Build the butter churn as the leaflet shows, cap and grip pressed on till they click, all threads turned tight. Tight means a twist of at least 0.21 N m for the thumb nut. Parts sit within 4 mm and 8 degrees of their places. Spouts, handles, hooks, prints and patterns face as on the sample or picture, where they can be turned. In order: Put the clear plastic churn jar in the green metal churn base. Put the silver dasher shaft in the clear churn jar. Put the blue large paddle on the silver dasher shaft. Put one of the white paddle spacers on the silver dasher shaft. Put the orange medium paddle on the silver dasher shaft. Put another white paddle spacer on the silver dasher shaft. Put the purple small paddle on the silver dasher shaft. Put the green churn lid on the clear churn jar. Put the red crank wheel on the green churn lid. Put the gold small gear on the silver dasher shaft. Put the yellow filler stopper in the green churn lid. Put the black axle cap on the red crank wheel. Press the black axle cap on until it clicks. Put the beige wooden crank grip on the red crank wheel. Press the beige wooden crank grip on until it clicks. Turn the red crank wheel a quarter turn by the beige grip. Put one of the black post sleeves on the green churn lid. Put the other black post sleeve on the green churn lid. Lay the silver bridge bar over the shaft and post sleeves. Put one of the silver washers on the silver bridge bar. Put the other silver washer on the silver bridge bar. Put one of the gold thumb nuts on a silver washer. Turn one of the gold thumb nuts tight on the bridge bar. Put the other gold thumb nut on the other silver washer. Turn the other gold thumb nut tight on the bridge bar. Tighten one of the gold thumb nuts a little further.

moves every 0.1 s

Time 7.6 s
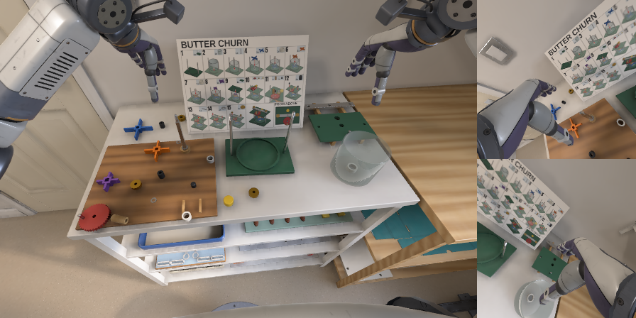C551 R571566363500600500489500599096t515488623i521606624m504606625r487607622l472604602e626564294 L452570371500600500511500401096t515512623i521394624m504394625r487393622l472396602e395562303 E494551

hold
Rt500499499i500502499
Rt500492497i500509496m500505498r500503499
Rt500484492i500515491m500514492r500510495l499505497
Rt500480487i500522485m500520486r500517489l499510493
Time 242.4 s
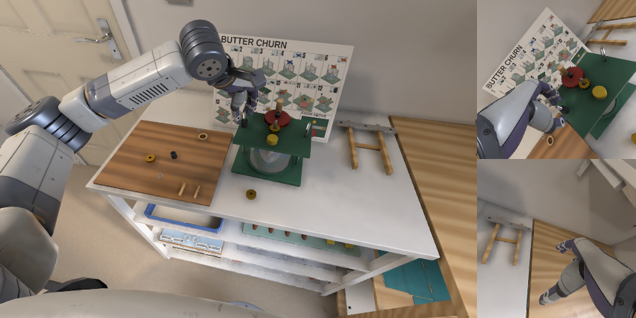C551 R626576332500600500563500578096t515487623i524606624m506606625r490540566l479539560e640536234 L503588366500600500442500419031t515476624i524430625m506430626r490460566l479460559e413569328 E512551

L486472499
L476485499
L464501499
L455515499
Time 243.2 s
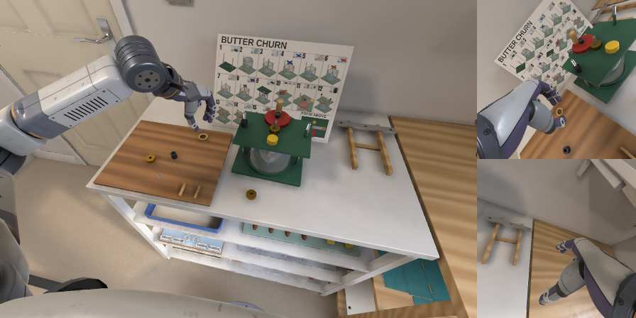C551 R626576332500600500563500578096t515487623i524606624m506606625r490540566l479539560e640536234 L475595365500600500442500419031t515476624i524430625m506430626r490460566l479460559e389569312 E512551

L453541498
L454541498
L458540498
L462537499
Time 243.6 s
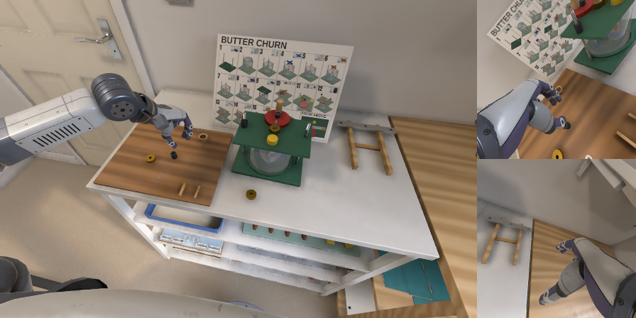C551 R626576332500600500563500578096t515487623i524606624m506606625r490540566l479539560e640536234 L455613364500600500442500419031t515476624i524430625m506430626r490460566l479460559e376569296 E512551

L471528499
L480519499
L490510499
L496504500
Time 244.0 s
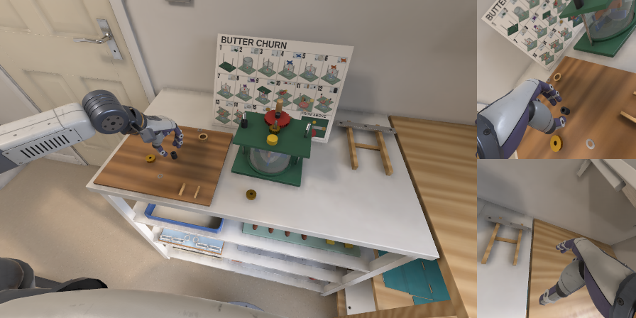C551 R626576332500600500563500578096t515487623i524606624m506606625r490540566l479539560e640536234 L448620363500600500442500419031t515477624i524430625m506430626r490460566l479460559e372567290 E512551

hold
hold
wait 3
L501508500
L501516500
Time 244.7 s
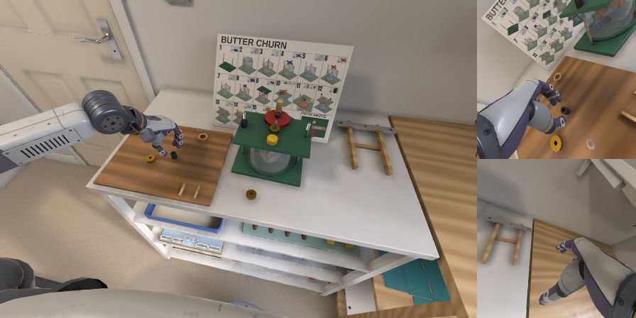C551 R626576332500600500563500578096t515487623i524606624m506606625r490540566l479539560e640535234 L448621364500600500442500419031t515476624i524430625m506430626r490460566l479460559e372567290 E512551

L501519499
L500515500
L500509500
hold
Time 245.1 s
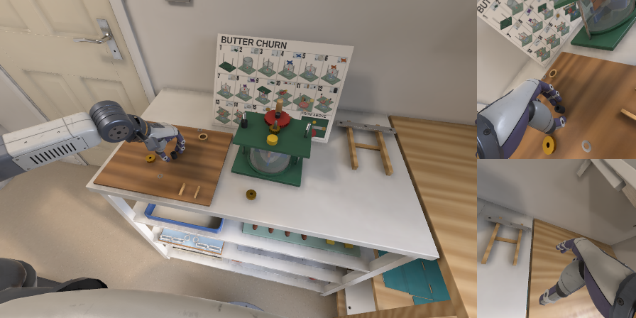C551 R626576332500600500563500578096t515487623i524606624m506606625r490540566l479539560e640535234 L448627363500600500442500419031t515476624i524430625m506430626r490460566l479460559e372569290 E512551

hold
Lt500495500i500505500m500506500
hold
Lt500495500i500505500m500506500
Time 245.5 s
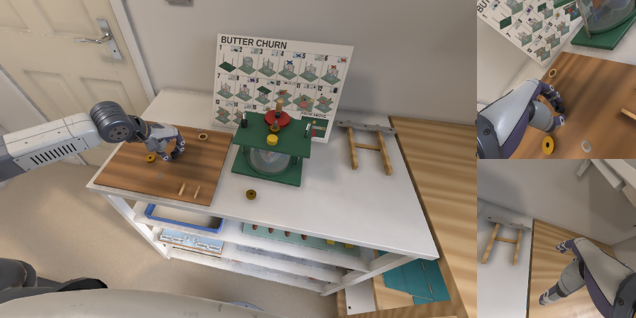C551 R626576332500600500563500578096t515487623i524606624m506606625r490540566l479539560e640535234 L448627363500600500442500419023t515472624i524434625m506435626r490460566l479460559e372569290 E512551

Lt500495500i500505500m500506499
Lt500496500i500505500m500506500
Lt500496500i500505500m500506500
Lt500496500i500505500m500505500
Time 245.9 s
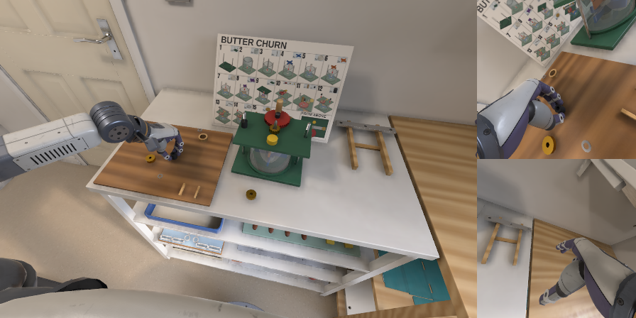C551 R626576332500600500563500578096t515487623i524606624m506606625r490540566l479539560e640535234 L448627363500600500442500419013t515468625i524440626m506442626r490460566l479460559e372569290 E512551

Lt500498500i500505500m500506500
Lt500497499i500501499m500502499
Lt501492498i499502499m500503498r500500499l500500499
Lt501487496i499503498m499504497r500500497l500500497
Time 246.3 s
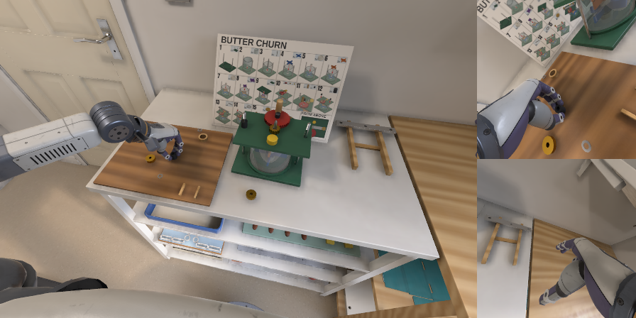C551 R626576332500600500563500578096t515487623i524606624m506606625r490540566l479539560e640535234 L448627364500600500442500419011t515468625i524441625m507444626r490460566l479460559e372569290 E512551

Li499505498
Lt501488496i499507498m499506497r500500497
Lt501489497r500500497l501500498
Ll501499498
